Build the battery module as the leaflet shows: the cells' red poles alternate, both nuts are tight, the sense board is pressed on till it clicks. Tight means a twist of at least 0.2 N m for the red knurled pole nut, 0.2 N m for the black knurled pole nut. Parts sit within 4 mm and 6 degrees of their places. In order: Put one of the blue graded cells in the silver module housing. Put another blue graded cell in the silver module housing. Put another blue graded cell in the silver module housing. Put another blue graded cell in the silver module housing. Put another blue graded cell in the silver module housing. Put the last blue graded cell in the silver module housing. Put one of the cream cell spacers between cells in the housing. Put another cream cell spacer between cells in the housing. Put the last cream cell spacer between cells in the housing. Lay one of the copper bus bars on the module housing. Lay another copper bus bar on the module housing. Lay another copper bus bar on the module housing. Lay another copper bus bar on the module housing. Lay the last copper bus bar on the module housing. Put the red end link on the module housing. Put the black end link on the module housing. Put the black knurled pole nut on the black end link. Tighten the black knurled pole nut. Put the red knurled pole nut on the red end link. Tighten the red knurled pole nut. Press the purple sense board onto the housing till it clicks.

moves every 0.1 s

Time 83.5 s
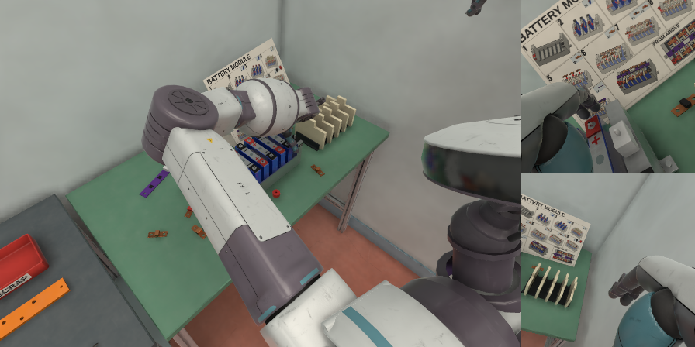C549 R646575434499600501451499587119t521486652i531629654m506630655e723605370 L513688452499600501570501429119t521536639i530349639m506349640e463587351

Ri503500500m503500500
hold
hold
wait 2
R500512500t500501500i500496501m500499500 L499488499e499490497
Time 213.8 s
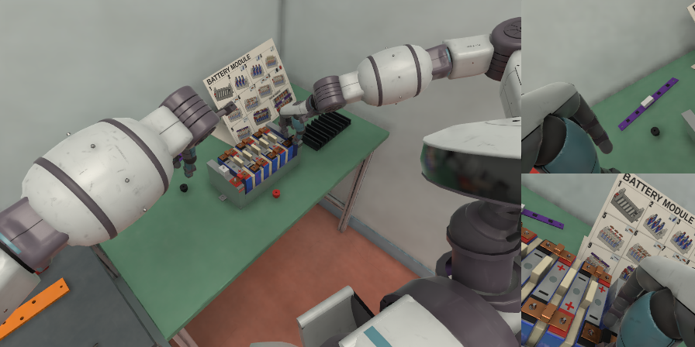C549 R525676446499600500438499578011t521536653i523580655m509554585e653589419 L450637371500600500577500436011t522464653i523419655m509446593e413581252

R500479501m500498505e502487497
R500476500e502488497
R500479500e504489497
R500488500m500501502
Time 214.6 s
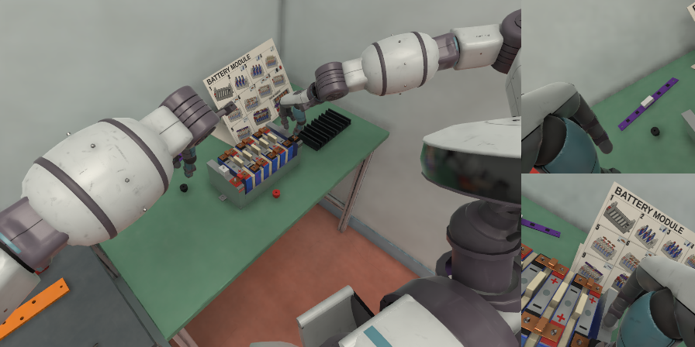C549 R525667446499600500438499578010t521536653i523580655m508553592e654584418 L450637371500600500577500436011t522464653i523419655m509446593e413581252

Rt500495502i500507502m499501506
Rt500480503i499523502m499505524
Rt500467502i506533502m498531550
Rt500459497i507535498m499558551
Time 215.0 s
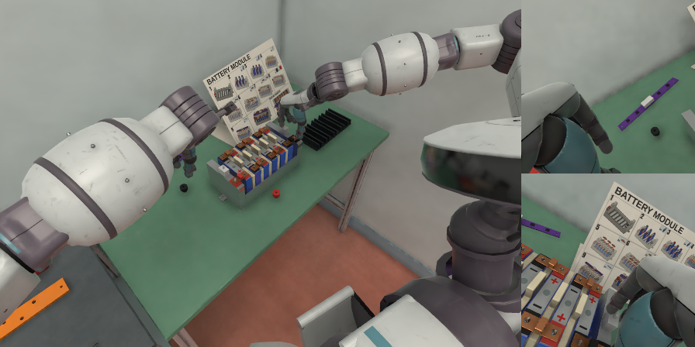C549 R525667446499600500438499578060t521510656i526610658m507571635e654584418 L450637371500600500577500436011t522464653i523419655m509446593e413581252

Rt500469496i509526496m502567532
Ri506514496m503538509
Rm502521500
hold
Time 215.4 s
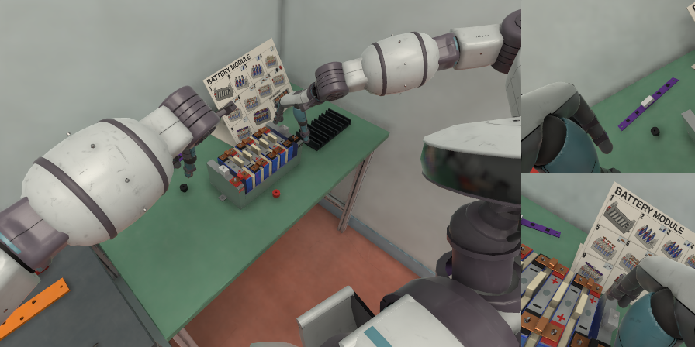C549 R525667446499600500438499578119t521486652i533625655m509627654e654584418 L450637371500600500577500436011t522464653i523419655m509446593e413581252

R500498500t500506501i501501499m500497500
R499487500500499500500t500509501i500498499m500489500
R494477498500498500500t500511501i500496499m500487500
R477477492500492500500t500510500i500493498m500489500e485487501
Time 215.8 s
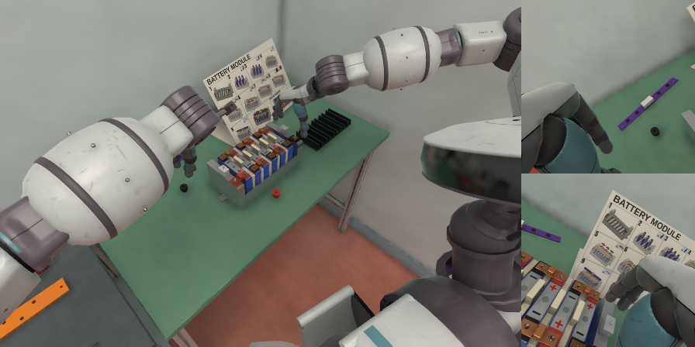C549 R523661446498600500436499577100t521497653i533619655m509616654e655582418 L450637371500600500577500436011t522464653i523419655m509446593e413581252

R458486486500486500500t500511500i500492499m500490500e469488505
R446494483500482500500t500511500i500491500m500490500e459495508
R443499482500481500500t500511500i500490500m500490500e455499508
R444500481500480500500t500511500i500489500m500489500e454502507
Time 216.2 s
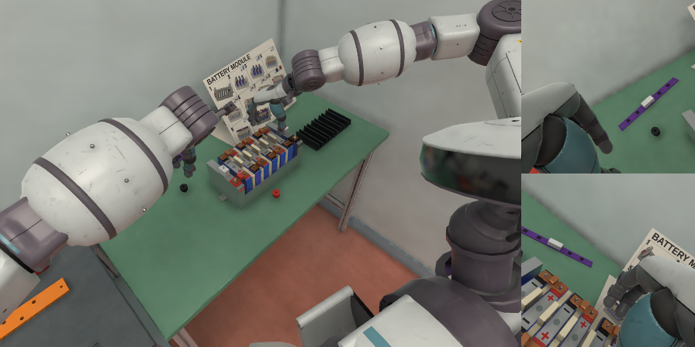C549 R501658439499600500418499558074t521511653i533607654m509603654e639579420 L450637371500600500577500436011t522464653i523419655m509446593e413581252

R445500481500480500500t500511500i500489500m500489500e453502505
R445500481500481501500t500510500i500490500m500489500e452506504
R444499481500481501500t500509500i500490500m500495500e451507502
R444500481500480501500t500508500i500490500m500495500e451512501
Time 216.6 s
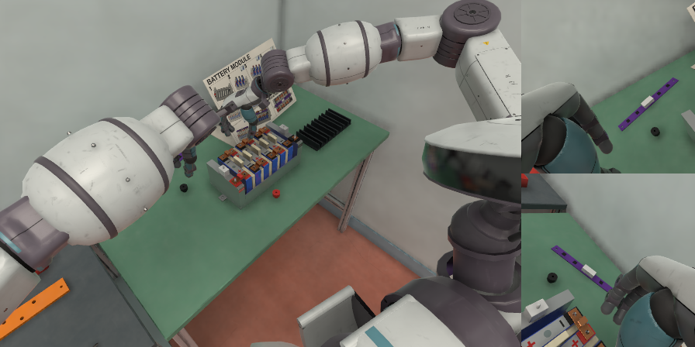C549 R479658431500600500405500532049t521523653i533594654m509592654e618580422 L450637371500600500577500436011t522464653i523419655m509446593e413581252

R444500481500480501500t500502500i500496500e450517500
R443499481500481501500t500502500i500496500m500497500e448518497
R444501481500481501500i500499500m500499500e446523495
R445505481500481501500t501507499i500496499m500497499e445526492
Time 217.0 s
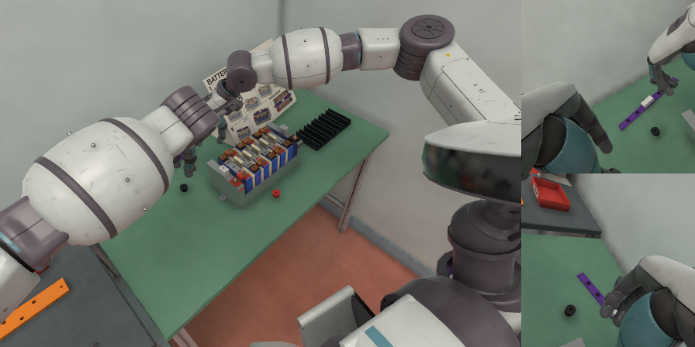C549 R455658423500600500400500504042t521526653i533589654m509588654e596588421 L450637371500600500577500436011t522464653i523419655m509446593e413581252

R446511482500481501500t500502500i500499500m500500501e445530489
R449519483500483501500t500504500i500498500m500498500
R455533484500485500500t500498501i500501501m500501501
R464541488501488501500t500498500m500501500
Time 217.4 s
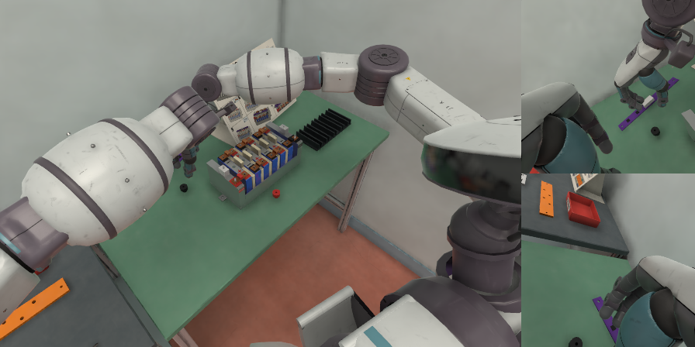C549 R435667416500600499402500480038t521529653i533588655m509588655e574602415 L450637371500600500577500436011t522464653i523419655m509446593e413581252

R474549491501491501500t500498500e469537486
R486555495501495501500e481534490
R494553498500498501500e489531493
R499543500e495525496
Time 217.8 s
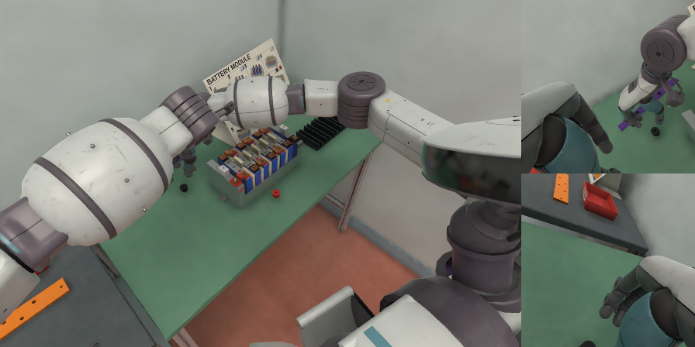C549 R429689414500600499404500474040t521528653i533588655m509589655e564617410 L450637371500600500577500436011t522464653i523419655m509446593e413581252

R500531500
R500516500501500500500
hold
hold
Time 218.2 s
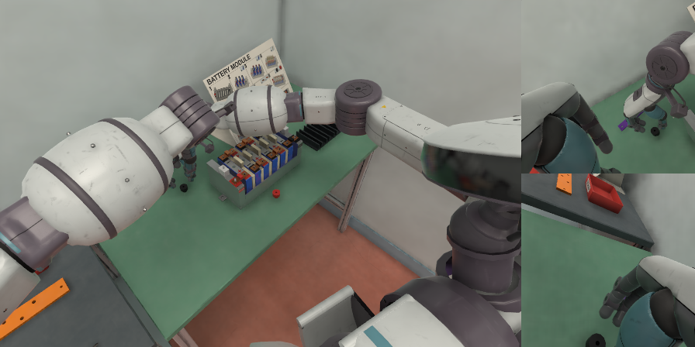C549 R429695414500600500404500474040t521528653i533588655m509589655e563622409 L450637371500600500577500436011t522464653i523419655m509446593e413581252

hold
hold
R501510501
R501520502
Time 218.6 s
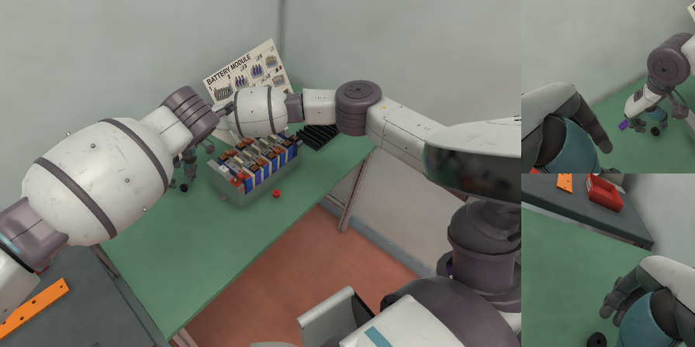C549 R429697414500600500404500474040t521528653i533588655m509589655e563622409 L450637371500600500577500436011t522464653i523419655m509446593e413581252

R501523501
R499517501
R500510500
R500504500
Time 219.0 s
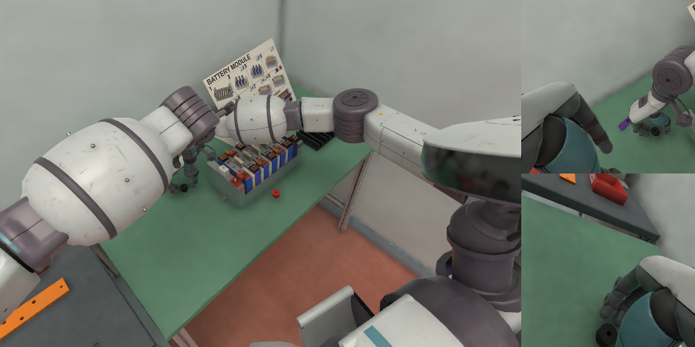C549 R429704414500600500404500474040t521528653i533588655m509589655e563628408 L450637371500600500577500436011t522464653i523419655m509446593e413581252

hold
hold
Rt500502500i500497500m500498500
Rt500505500i500494500m500495500
Rt500505500i500494500m500495500
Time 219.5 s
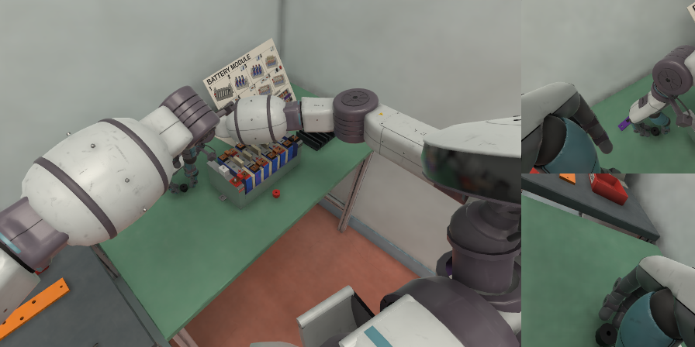C549 R429704414500600500404500474033t522531653i533584655m509585655e563628408 L450637371500600500577500436011t522464653i523419655m509446593e413581252

Rt500504500i500494500m500495500
Rt500504500i500494500m500495500
Rt500504500i500494500m500495500
Rt500504500i500494500m500495500
